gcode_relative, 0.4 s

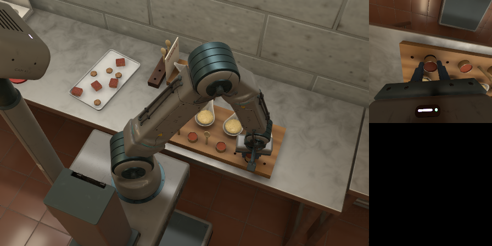R 304 -293 63, 17 3 -99, -26 96 -1, 34. Base. Camera -364 -349 1279, 49 22 -85, 39 -92 -1

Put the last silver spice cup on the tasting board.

G91 G1 X2.5 Y-0.4 Z-7.9 A0.0 B0.0 C0.0 S30.6
